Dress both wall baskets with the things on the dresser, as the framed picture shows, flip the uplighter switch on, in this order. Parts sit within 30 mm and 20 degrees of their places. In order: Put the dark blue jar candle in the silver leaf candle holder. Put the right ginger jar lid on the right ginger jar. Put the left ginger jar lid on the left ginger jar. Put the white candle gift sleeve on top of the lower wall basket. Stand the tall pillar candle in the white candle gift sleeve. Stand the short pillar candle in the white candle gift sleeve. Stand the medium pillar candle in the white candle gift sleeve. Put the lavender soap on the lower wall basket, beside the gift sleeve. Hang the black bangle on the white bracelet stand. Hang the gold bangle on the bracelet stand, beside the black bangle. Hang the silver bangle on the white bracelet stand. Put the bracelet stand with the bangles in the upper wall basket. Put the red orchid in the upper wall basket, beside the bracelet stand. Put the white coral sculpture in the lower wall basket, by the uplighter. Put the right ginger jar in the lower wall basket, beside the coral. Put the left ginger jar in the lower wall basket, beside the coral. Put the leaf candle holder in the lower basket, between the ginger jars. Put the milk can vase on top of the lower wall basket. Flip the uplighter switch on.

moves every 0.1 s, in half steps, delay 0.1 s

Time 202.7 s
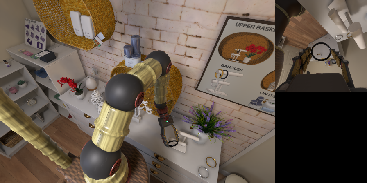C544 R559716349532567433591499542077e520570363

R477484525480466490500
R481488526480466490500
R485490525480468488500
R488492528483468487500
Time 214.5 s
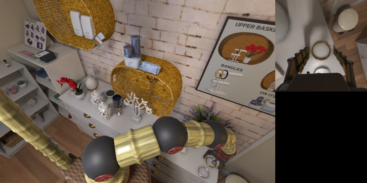C544 R644769332506600505564500423094e573618311

R498504499
R498506499
R498506499
R496508499
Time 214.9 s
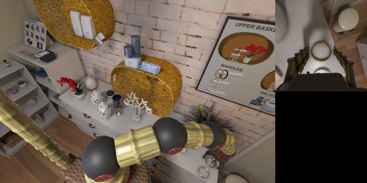C544 R644771332506600505564500423094e573621311

R496496499
hold
hold
hold
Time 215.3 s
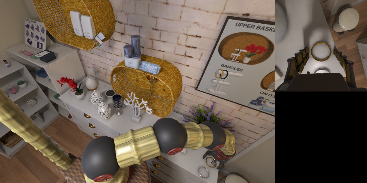C544 R644771332506600505564500423094e573621311

hold
hold
R497492497
R497490497501500498481
hold
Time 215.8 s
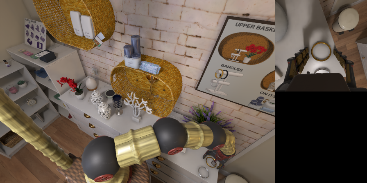C544 R643771332506600505564500423094e573621311

hold
R498494499
hold
hold
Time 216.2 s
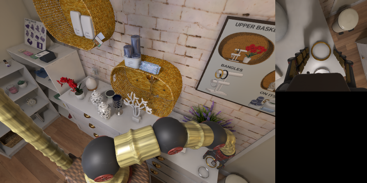C544 R644770332507600505564500423090e573620311

hold
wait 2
R498496499500500500496
hold
hold
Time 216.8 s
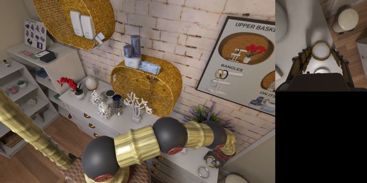C544 R644770332507600505564500423078e573620311

hold
hold
R496496499
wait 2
R492476492
R488454484
R480428474499500502500
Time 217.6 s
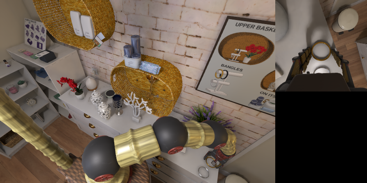C544 R643768331507600505564499423078e573618311

R466418466497496505500
R451416458489490511500
R436424454481484518500
R429428450476480520500
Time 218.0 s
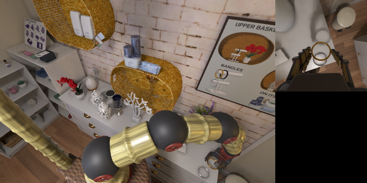C544 R636752323503600501567499426078e572600308

R424426451474478520500
R423424456472476519500
R420426466472476519500
R423432479471474517500
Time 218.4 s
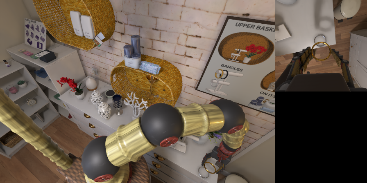C544 R621738314492598483579496439078e569584310

R428436489471474515500
R436444499472472513500
R443450505472472511500
R445454510473472509500
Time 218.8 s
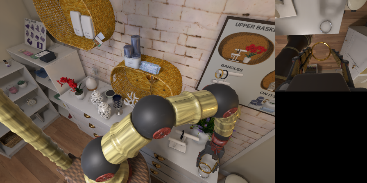C544 R607726312488592463590494456078e563574317

R446452515475470508500
R443454518475470508500
R443454520476470506500
R447456521476470506500
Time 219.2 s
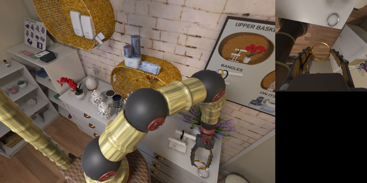C544 R597717316494584445597492477078e555568327

R449458521476470504500
R451462522476470504500
R454464523477470502500
R459470522477470500500
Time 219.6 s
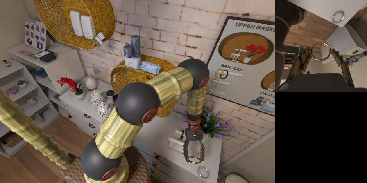C544 R587709320506573432600493501078e546564338

R461476523475468500500
R466478526475468500500
R467482529478468498500
R470486527478470498500
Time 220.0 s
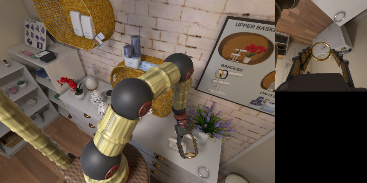C544 R579705326523561424597495525078e536565348

R470490527478468498500
R473492530478468496500
R475494533481468495500
R470500542483468495500
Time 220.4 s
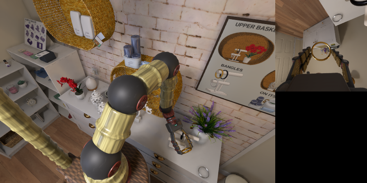C544 R574703332542548423588498547078e527569358

R466506555483466495500
R467512568485464494500
R468522572485464494500
R472532580488464492500
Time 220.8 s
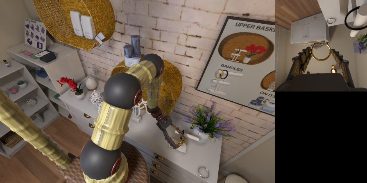C544 R567705344562537431574502567078e515576368

R475540584490464491500
R482548590492466490500
R486554591495468488500
R492556585499472489500
